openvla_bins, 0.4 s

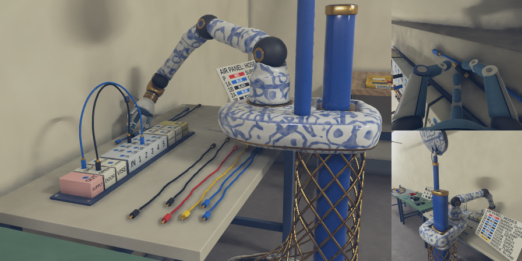R -261 1 1852, -43 86 -28, 52 49 70, 24, tips 0 -20 147, 17 10 147, -17 10 147. Base. Camera 530, -3 -96 -27

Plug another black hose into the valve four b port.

137 129 124 129 108 122 44 128 128 128 128 128 128 128 128 128 128 128 128
